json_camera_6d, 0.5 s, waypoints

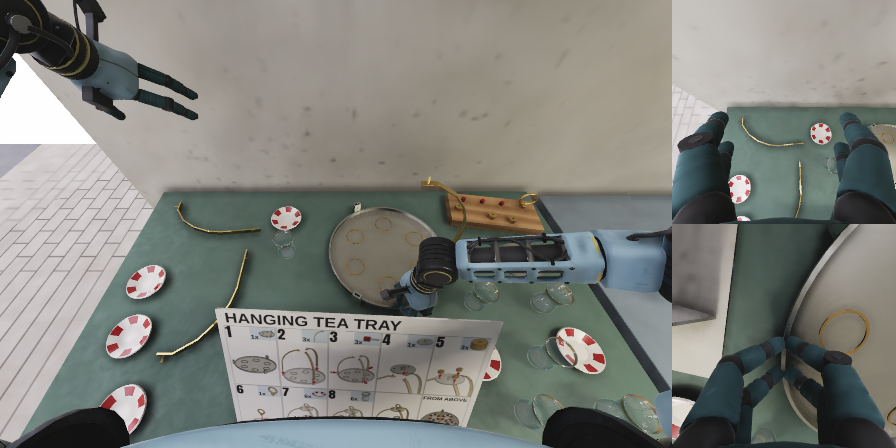R 182 201 623, 0 61 79, -26 -77 59, 0, tips 18 -6 129, 19 7 131, -19 6 130, -19 -7 131. L -330 -217 452, 0 -4 100, 100 0 0, 112, tips 19 66 131, 19 -66 131, -19 -66 131, -19 66 131. Base. Head 0 52. Camera 635, 0 -61 -79
{"right": {"position": [0.182, 0.201, 0.623], "rotation": [-0.966, 0.205, -0.158, -0.259, -0.767, 0.587], "gripper": 0.000, "thumb": [0.018, -0.006, 0.129], "index": [0.019, 0.007, 0.131], "middle": [-0.019, 0.006, 0.130], "ring": [-0.019, -0.007, 0.131]}, "left": {"position": [-0.330, -0.217, 0.452], "rotation": [0.000, -0.999, -0.036, 1.000, 0.000, -0.001], "gripper": 0.112, "thumb": [0.019, 0.066, 0.131], "index": [0.019, -0.066, 0.131], "middle": [-0.019, -0.066, 0.131], "ring": [-0.019, 0.066, 0.131]}, "base": [0.000, 0.000, 0.000], "head": [-0.001, 0.909]}

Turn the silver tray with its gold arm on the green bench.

{"right": {"position": [0.239, 0.201, 0.622], "rotation": [-0.876, 0.378, -0.299, -0.482, -0.693, 0.536], "gripper": 0.000, "thumb": [0.018, 0.016, 0.116], "index": [0.019, -0.030, 0.103], "middle": [-0.019, -0.027, 0.105], "ring": [-0.019, 0.031, 0.102]}, "left": {"position": [-0.330, -0.217, 0.452], "rotation": [0.000, -0.999, -0.036, 1.000, 0.000, 0.000], "gripper": 0.112, "thumb": [0.019, 0.066, 0.131], "index": [0.019, -0.066, 0.131], "middle": [-0.019, -0.066, 0.131], "ring": [-0.019, 0.066, 0.131]}, "base": [0.000, 0.000, 0.000], "head": [-0.001, 0.909]}
